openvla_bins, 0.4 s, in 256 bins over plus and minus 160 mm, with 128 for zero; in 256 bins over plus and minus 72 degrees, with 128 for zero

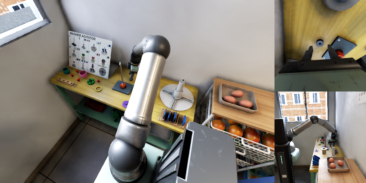R -50 -122 960, -25 63 73, 10 77 -63, 51. Camera 712, 0 -63 -77

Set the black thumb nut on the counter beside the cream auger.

128 140 143 128 128 128 119
